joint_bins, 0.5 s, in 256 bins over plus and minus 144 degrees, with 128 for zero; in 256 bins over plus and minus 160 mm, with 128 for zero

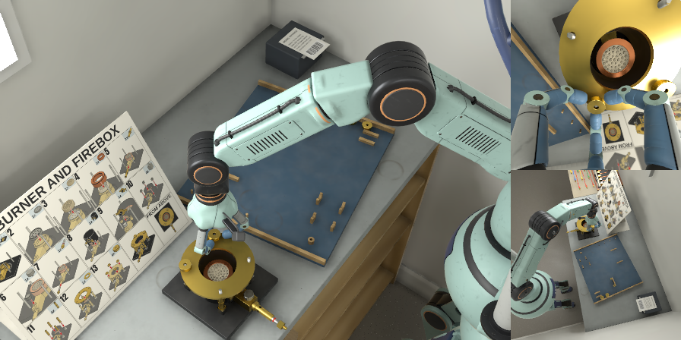R joints -38 44 76 -4 55 -3, 468 377 96, 0 0 -100, 73 69 0, 28, tips 0 -22 133, 19 11 132, -19 11 133. Torso joints 308. Base. Camera -48 901 1229, 39 -49 -78, -79 -61 0

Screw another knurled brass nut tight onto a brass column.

128 128 128 128 128 71 51 128 128 128 128 128 128 128 128 128 128 128 128 128
